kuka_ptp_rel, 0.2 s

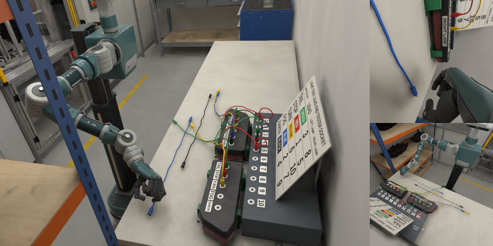R joints 87 99 -117 103 10 -41 37, 414 -627 52, 3 -74 -67, 100 4 0, 12, tips 17 28 106, 17 66 108, 6 44 74, -10 40 66, -22 39 59. Torso joints 711. Base. Camera 776 -1198 788, -28 79 -55, 96 27 -10

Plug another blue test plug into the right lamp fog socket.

PTP_REL {A1 -1.07, A2 -2.15, A3 -2.52, A4 -1.47, A5 -4.43, A6 -0.87, A7 6.57}
GRIP(11.8)
